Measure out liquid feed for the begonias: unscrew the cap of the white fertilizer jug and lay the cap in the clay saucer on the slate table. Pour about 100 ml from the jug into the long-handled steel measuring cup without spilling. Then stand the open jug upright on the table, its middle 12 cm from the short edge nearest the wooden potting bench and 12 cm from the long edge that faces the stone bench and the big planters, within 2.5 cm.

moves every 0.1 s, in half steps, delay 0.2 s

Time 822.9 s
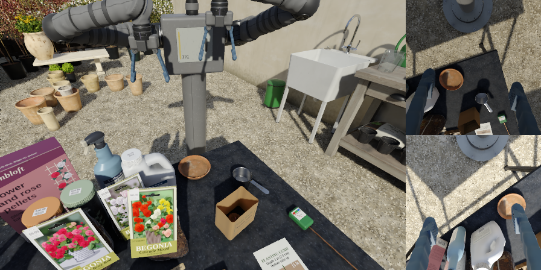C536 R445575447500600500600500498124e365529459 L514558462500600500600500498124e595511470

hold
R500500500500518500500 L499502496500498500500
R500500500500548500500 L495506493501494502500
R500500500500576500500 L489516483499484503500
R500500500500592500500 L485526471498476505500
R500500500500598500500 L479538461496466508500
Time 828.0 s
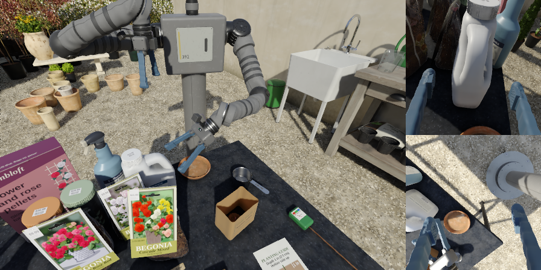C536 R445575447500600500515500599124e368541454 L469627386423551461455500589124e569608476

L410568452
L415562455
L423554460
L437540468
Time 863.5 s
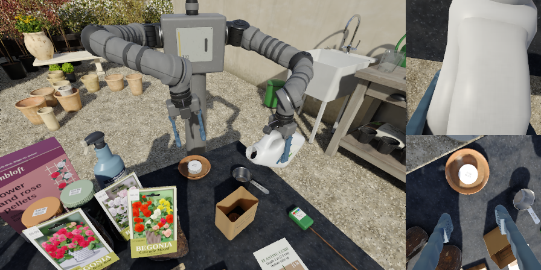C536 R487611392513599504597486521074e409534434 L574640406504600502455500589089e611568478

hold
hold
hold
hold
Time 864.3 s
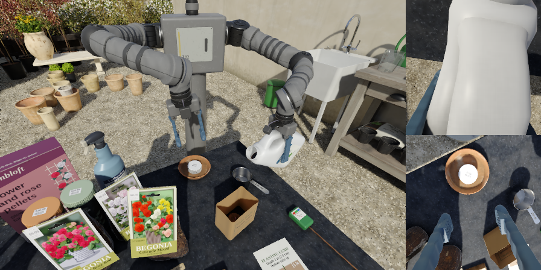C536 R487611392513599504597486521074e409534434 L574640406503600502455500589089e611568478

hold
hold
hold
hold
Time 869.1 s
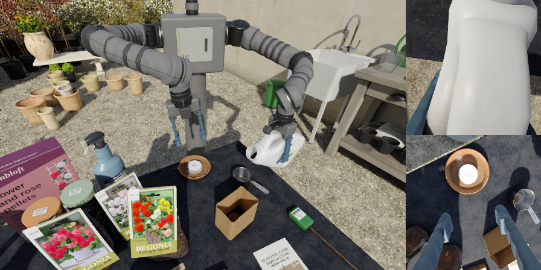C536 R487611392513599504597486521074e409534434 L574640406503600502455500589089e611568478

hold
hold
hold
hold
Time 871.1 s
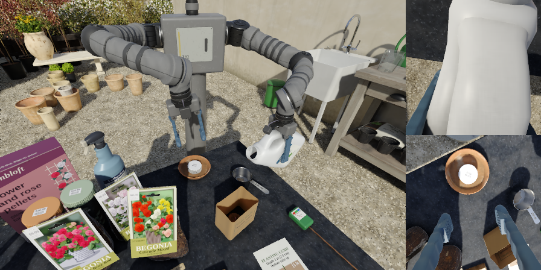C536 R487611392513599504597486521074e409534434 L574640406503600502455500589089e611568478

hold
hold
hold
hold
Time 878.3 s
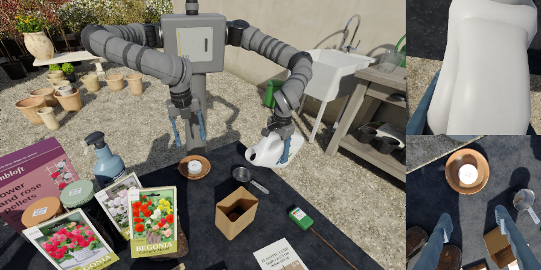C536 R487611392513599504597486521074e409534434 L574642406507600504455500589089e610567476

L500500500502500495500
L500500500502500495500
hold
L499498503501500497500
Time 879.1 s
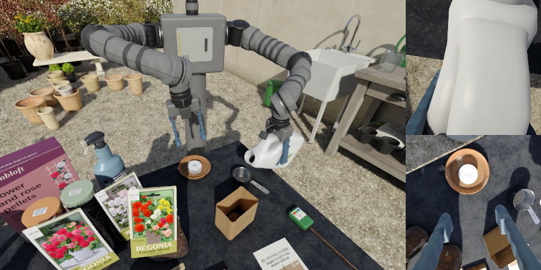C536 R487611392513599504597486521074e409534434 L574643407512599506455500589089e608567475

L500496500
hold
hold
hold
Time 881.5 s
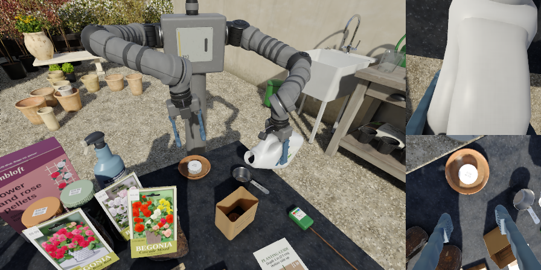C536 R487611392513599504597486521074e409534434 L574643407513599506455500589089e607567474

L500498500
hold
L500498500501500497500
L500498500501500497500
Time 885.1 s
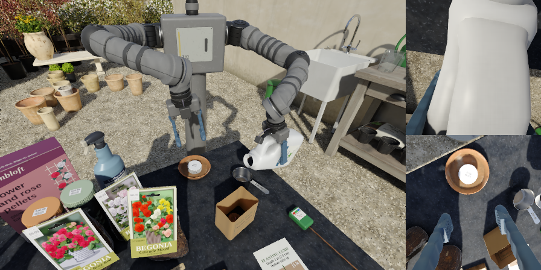C536 R487611392513599504597486521074e409534434 L575643407522597512455500589089e603565470

hold
hold
hold
hold
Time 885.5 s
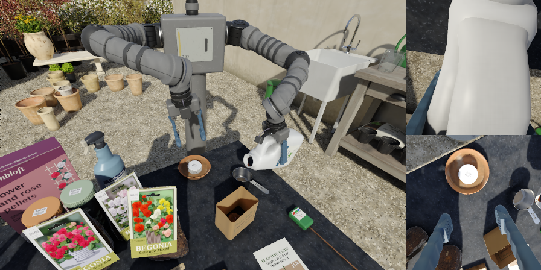C536 R487611392513599504597486521074e409534434 L575643407522597512455500589089e603565470

hold
L500494500499500498500
L500492500
hold
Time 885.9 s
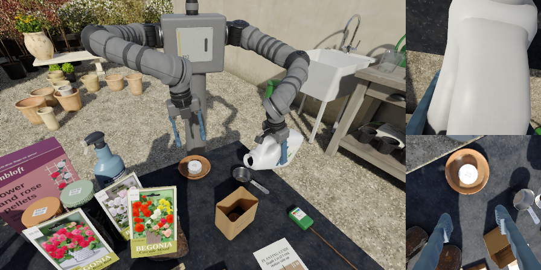C536 R487611392513599504597486521074e409534434 L575643407522597512455500589089e603565470

L498490501501500497500
hold
hold
L500492500
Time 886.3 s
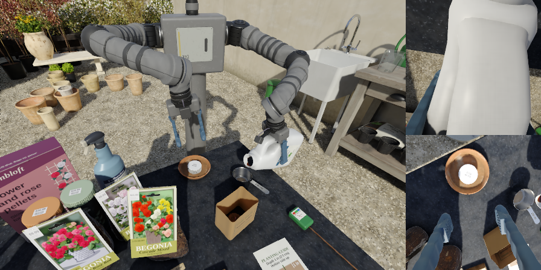C536 R487611392513599504597486521074e409534434 L575643407523597512455500589089e602564469

hold
hold
hold
hold
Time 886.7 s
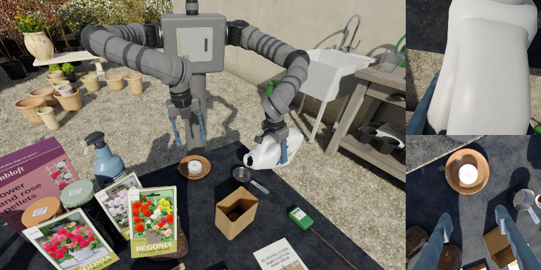C536 R487611392513599504597486521074e409534434 L575642407524596512455500589089e602564469

hold
hold
hold
hold
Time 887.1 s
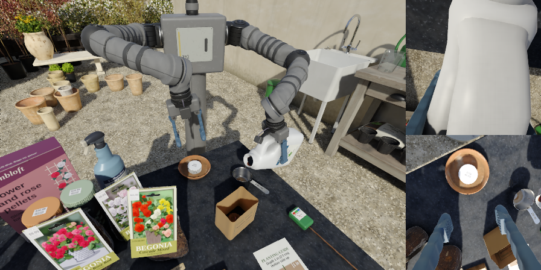C536 R487611392513599504597486521074e409534434 L575642407524596512455500589089e602564469

hold
hold
hold
hold
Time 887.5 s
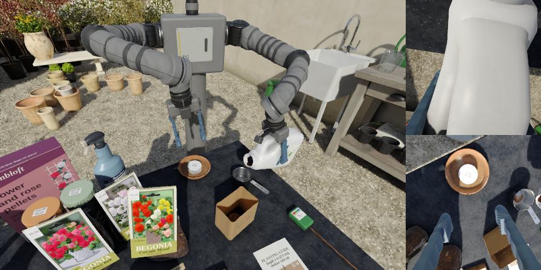C536 R487611392513599504597486521074e409534434 L575642407524596512455500589089e602564469

hold
L497494499
L497494499501500497500
L497492499
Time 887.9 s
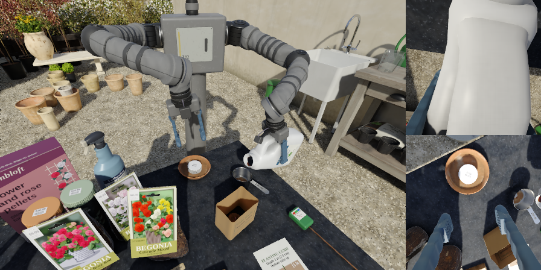C536 R487611392513599504597486521074e409534434 L575642407524596512455500589089e602564469

hold
L500492500
L500492500501500497500
hold
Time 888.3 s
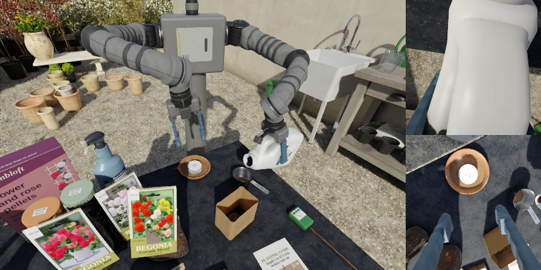C536 R487611392513599504597486521074e409534434 L575642407525596513455500589089e601563468

hold
hold
hold
hold
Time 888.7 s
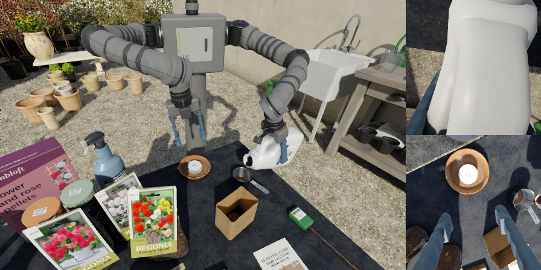C536 R487611392513599504597486521074e409534434 L575641407526596513455500589089e601563468

hold
hold
hold
hold
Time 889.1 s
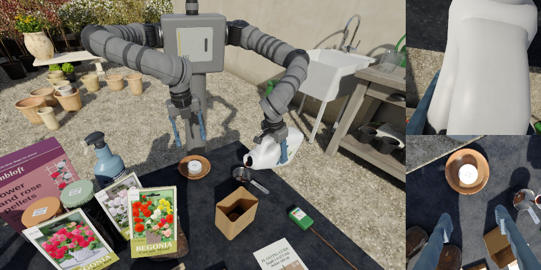C536 R487611392513599504597486521074e409534434 L575641407526596513455500589089e601563468

hold
hold
hold
L500494500
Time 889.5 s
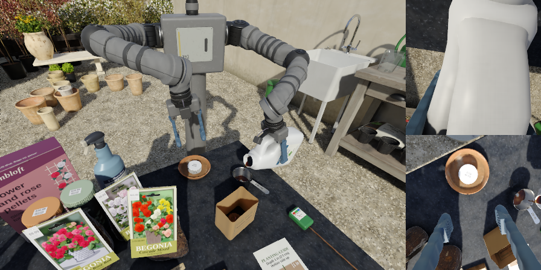C536 R487611392513599504597486521074e409534434 L575641407526596513455500589089e601563468

hold
L500492500
L498492501501500497500
hold
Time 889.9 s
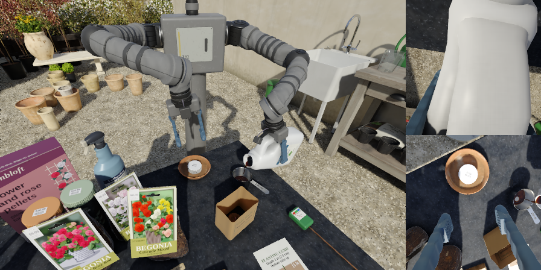C536 R487611392513599504597486521074e409534434 L575641407526596513455500589089e601563468

L497492499
hold
L500492500
hold
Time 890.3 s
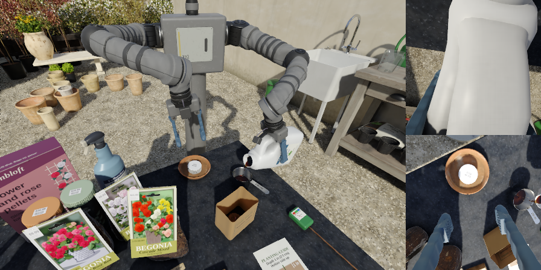C536 R487611392513599504597486521074e409534434 L575641407527595514455500589089e600562467

hold
hold
hold
hold
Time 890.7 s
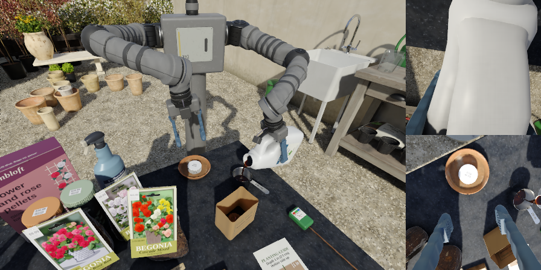C536 R487611392513599504597486521074e409534434 L575640407527595514455500589089e600562467

hold
hold
hold
hold
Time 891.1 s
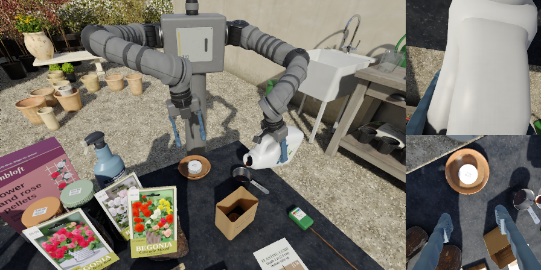C536 R487611392513599504597486521074e409534434 L575640407527595514455500589089e600562467

hold
hold
hold
L499494498501500497500
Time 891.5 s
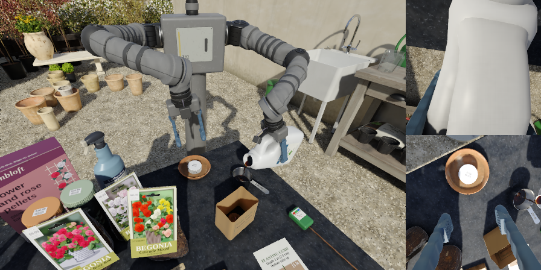C536 R487611392513599504597486521074e409534434 L575640407527595514455500589089e600562467

hold
L499492498
hold
L498492501501500497500
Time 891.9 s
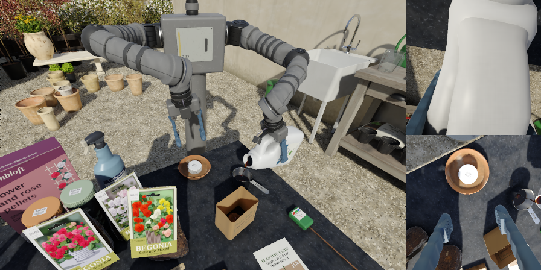C536 R487611392513599504597486521074e409534434 L575640407528595514455500589089e600562467

L498492501
hold
L498492501
hold
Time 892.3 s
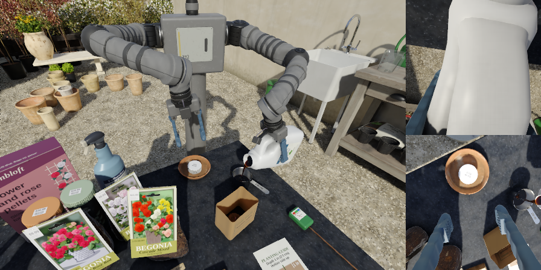C536 R487611392513599504597486521074e409534434 L575640407529594515455500589089e599561466

hold
hold
hold
hold
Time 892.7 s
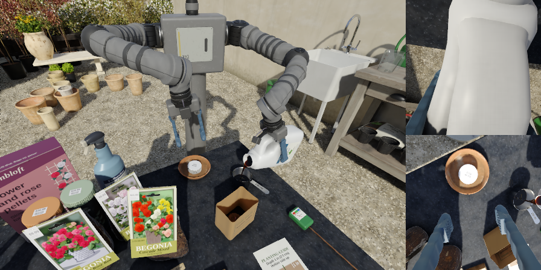C536 R487611392513599504597486521074e409534434 L574639407530594515455500589089e599561466

hold
hold
hold
hold
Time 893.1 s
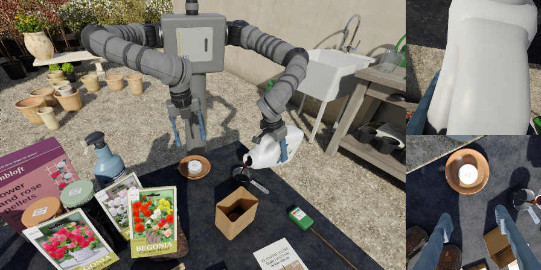C536 R487611392513599504597486521074e409534434 L574639407530594515455500589089e599561466

hold
hold
hold
hold
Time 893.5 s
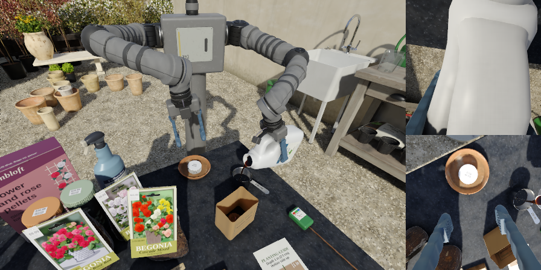C536 R487611392513599504597486521074e409534434 L574639407530594515455500589089e599561466

L499494498502500499500
hold
L499492498501500497500
hold
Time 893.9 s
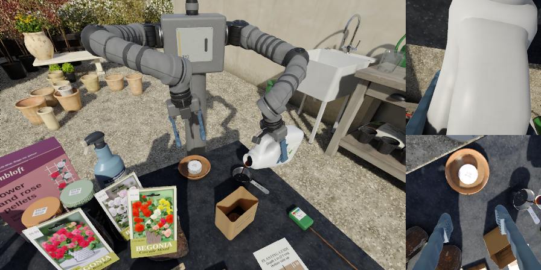C536 R487611392513599504597486521074e409534434 L574639407530594515455500589089e599561466

hold
L500494500
hold
L498494501
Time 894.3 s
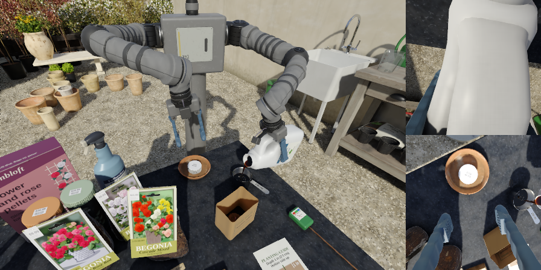C536 R487611392513599504597486521074e409534434 L575639407531594516455500589089e598560465

hold
hold
hold
hold
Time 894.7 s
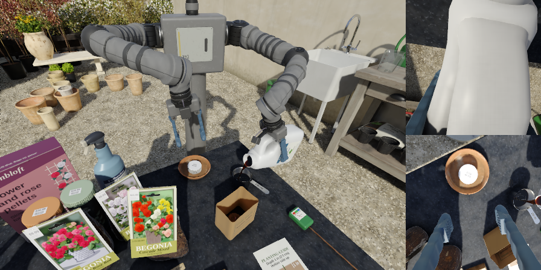C536 R487611392513599504597486521074e409534434 L575639407531594516455500589089e598560466

hold
L500500500499500503500
L500504500498500505500
L500514500495500510500
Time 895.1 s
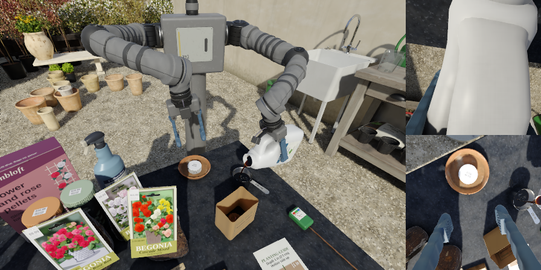C536 R487611392513599504597486521074e409534434 L574639407531594516455500589089e598560466

L500520500491500516500
L500522500489500521500
L501520502489500523500
L500512500490500519500
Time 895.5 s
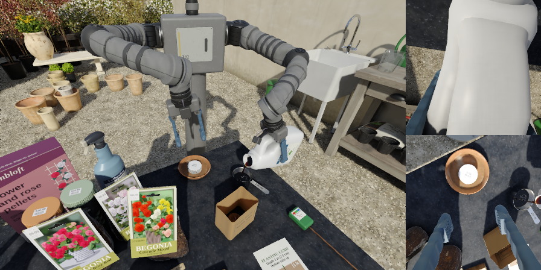C536 R487611392513599504597486521074e409534434 L574641407527595514455500589089e600562467

L500504500492500514500
hold
L498496501498500505500
hold
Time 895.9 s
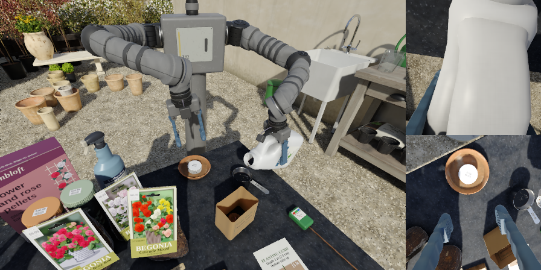C536 R487611392513599504597486521074e409534434 L575644407517598508455500589089e605566472

L500496500
hold
hold
L500496500
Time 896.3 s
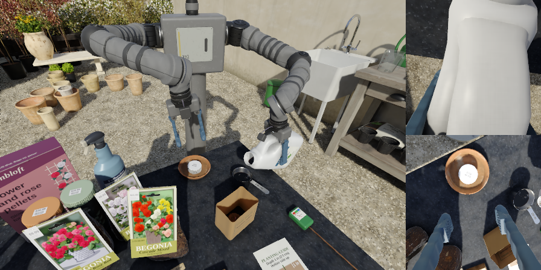C536 R487611392513599504597486521074e409534434 L574644407514599507455500589089e606566473

hold
hold
hold
hold
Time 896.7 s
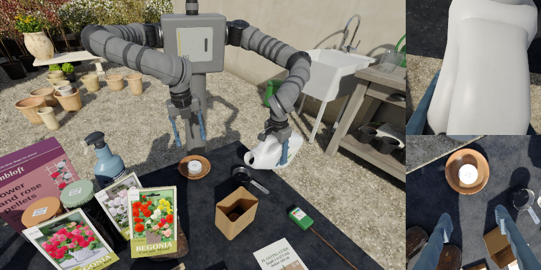C536 R487611392513599504597486521074e409534434 L574644407514599507455500589089e607566473

hold
hold
hold
hold
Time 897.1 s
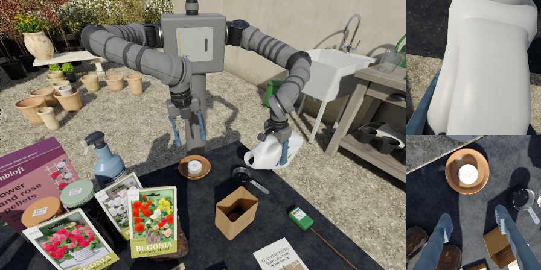C536 R487611392513599504597486521074e409534434 L574644407514599507455500589089e607566473

hold
hold
hold
hold
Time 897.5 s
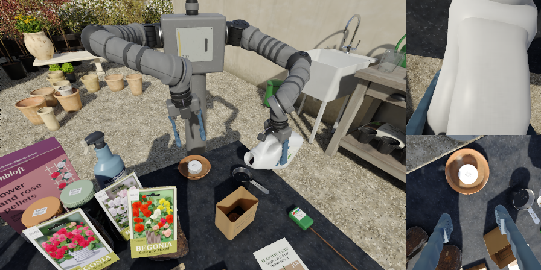C536 R487611392513599504597486521074e409534434 L574644407514599507455500589089e606566473

hold
hold
hold
hold
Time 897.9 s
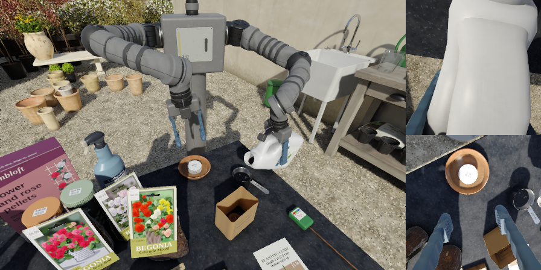C536 R487611392513599504597486521074e409534434 L574644407514599507455500589089e606566473

hold
hold
hold
hold
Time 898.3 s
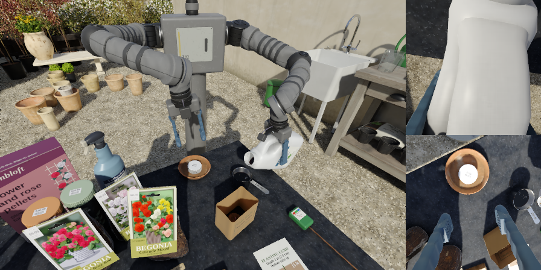C536 R487611392513599504597486521074e409534434 L574644407514599507455500589089e606566473

hold
hold
hold
hold
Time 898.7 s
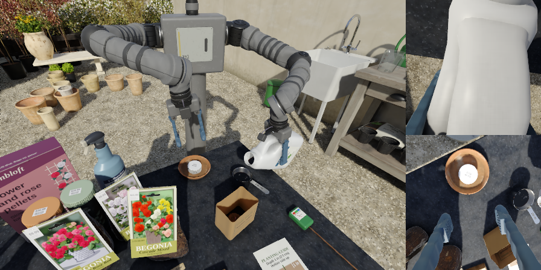C536 R487611392513599504597486521074e409534434 L574644407514599507455500589089e606566473

hold
hold
hold
hold
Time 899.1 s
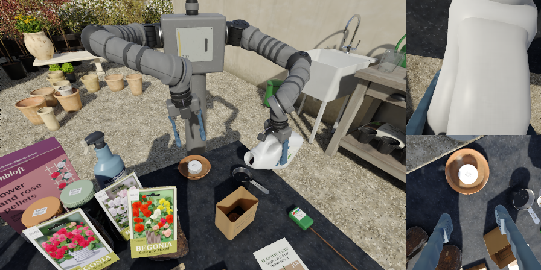C536 R487611392513599504597486521074e409534434 L574644407514599507455500589089e606566473

hold
hold
hold
hold
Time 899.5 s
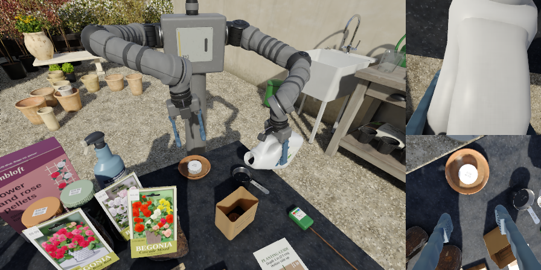C536 R487611392513599504597486521074e409534434 L574644407514599507455500589089e606566473

hold
hold
hold
hold
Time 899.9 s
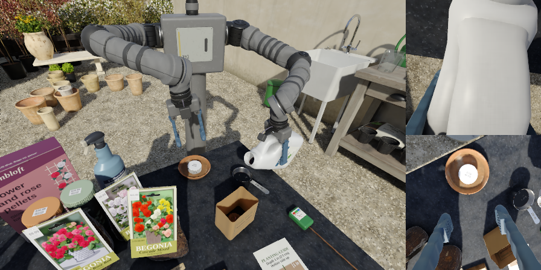C536 R487611392513599504597486521074e409534434 L574644407514599507455500589089e606566473

hold
hold
hold
hold
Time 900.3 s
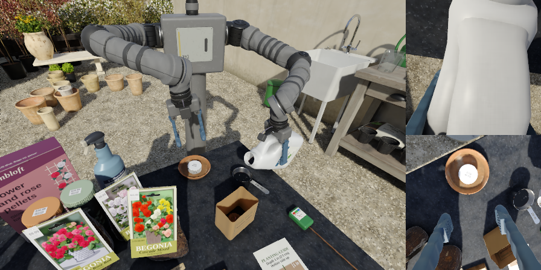C536 R487611392513599504597486521074e409534434 L574644407514599507455500589089e606566473

hold
hold
hold
hold
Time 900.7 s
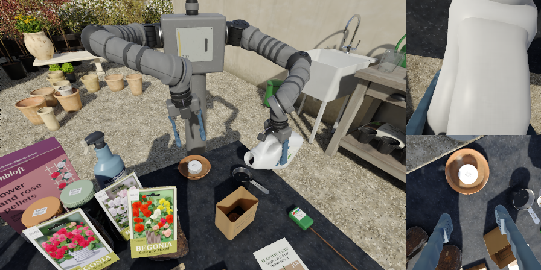C536 R487611392513599504597486521074e409534434 L574644407514599507455500589089e606566473

hold
hold
hold
hold
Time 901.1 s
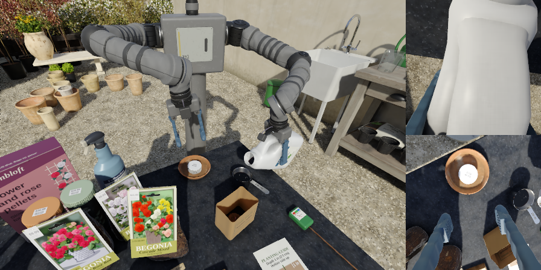C536 R487611392513599504597486521074e409534434 L574644407514599507455500589089e606566473

hold
L496492501
L492486503499500503500
L486476503496500508500
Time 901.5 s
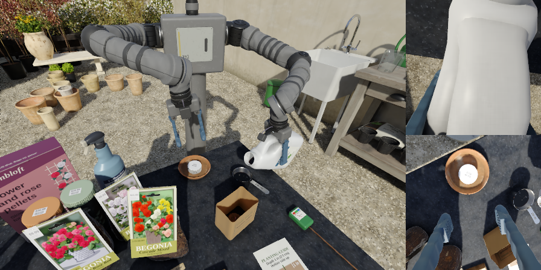C536 R487611392513599504597486521074e409534434 L574644407514599507455500589089e606566473

L481466505494500513500
L472452506492502520500
L463442509489502523500
L455432512487502528500
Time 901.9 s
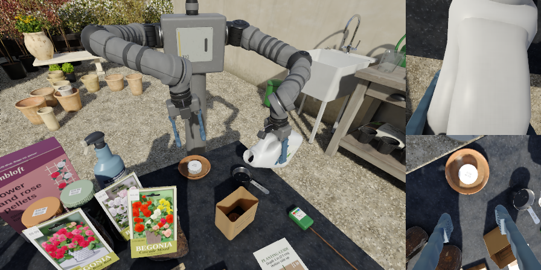C536 R487611392513599504597486521074e409534434 L573642407513599506455500589089e608566474

L448428515485502533500
L444428516483502536500
L442432515484502538500
L440442516482504539500
